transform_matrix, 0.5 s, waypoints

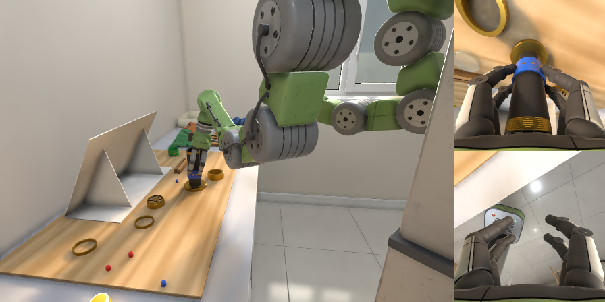R 472 -195 949, 0 0 -100, 31 -95 0, 52, tips 18 -34 146, 18 34 147, -18 34 147, -18 -34 147. L 591 112 886, 13 24 -96, -87 49 1, 39, tips 19 27 146, 18 -28 146, -18 -28 146, -18 27 146. Base. Camera -160 513 1260, 76 -56 -34, -60 -80 -2
right matrix: 0.950 0.314 0.000 0.472 0.314 -0.950 0.002 -0.195 0.000 -0.001 -1.000 0.949; gripper: 0.052; thumb: 0.018 -0.034 0.146; index: 0.018 0.034 0.147; middle: -0.018 0.034 0.147; ring: -0.018 -0.034 0.147
left matrix: -0.468 -0.874 0.128 0.591 -0.840 0.486 0.241 0.112 -0.273 0.005 -0.962 0.886; gripper: 0.039; thumb: 0.019 0.027 0.146; index: 0.018 -0.028 0.146; middle: -0.018 -0.028 0.146; ring: -0.018 0.027 0.146
base: 0.000 0.000 0.000

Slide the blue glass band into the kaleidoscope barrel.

right matrix: 0.950 0.314 0.000 0.472 0.314 -0.950 0.000 -0.195 0.000 0.000 -1.000 0.949; middle: -0.018 0.034 0.146; ring: -0.018 -0.034 0.146
left matrix: -0.468 -0.874 0.131 0.591 -0.840 0.487 0.240 0.112 -0.274 0.002 -0.962 0.878; gripper: 0.024; thumb: 0.018 0.018 0.145; index: 0.019 -0.014 0.143; middle: -0.017 -0.013 0.143; ring: -0.017 0.015 0.143
